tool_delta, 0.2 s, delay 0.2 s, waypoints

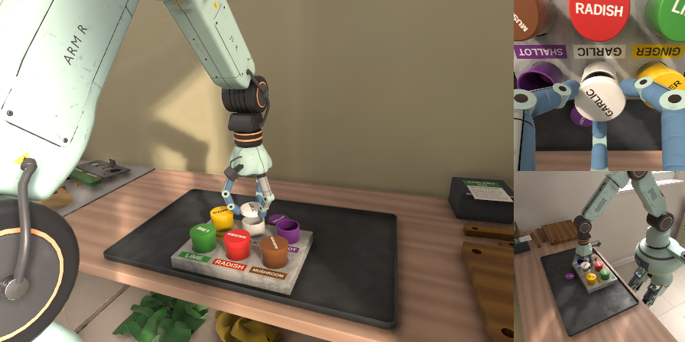R -27 331 652, 0 100 1, -61 -1 79, 49, tips 0 -32 146, 29 17 146, -28 17 146. Base. Camera 1267, -2 35 94, 100 5 0

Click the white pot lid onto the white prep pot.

R500500502501500499486t500524490i469482483m529482484 B499500500
